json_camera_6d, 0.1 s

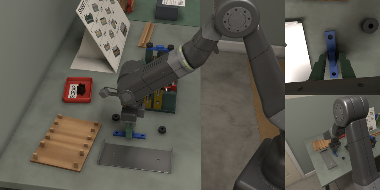R -43 119 1248, -5 78 63, 11 -62 78, 27. Base. Camera 901, 5 -78 -63
{"arm": {"position": [-0.043, 0.119, 1.248], "rotation": [-0.992, -0.112, 0.054, 0.112, -0.618, 0.778], "gripper": 0.027}, "base": [0.000, 0.000, 0.000]}

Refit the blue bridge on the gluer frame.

{"arm": {"position": [-0.043, 0.119, 1.248], "rotation": [-0.993, -0.107, 0.058, 0.112, -0.624, 0.774], "gripper": 0.000}, "base": [0.000, 0.000, 0.000]}
